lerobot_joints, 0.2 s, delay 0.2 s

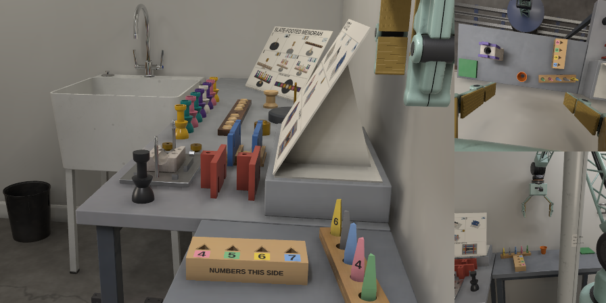R joints -13 29 98 0 53 13, 764 166 295, 0 0 -100, 0 100 0, 176. Torso joints 164. Camera 664 -353 375, -13 95 -28, 99 14 1
{"j1.pos": -12.8, "j2.pos": 28.6, "j3.pos": 98.5, "j4.pos": 0.0, "j5.pos": 52.9, "j6.pos": 12.8, "grip.pos": 100, "t1.pos": 164.0}

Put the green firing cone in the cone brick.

{"j1.pos": -13.2, "j2.pos": 28.8, "j3.pos": 98.8, "j4.pos": 0.0, "j5.pos": 52.4, "j6.pos": 16.2, "grip.pos": 77, "t1.pos": 164.0}
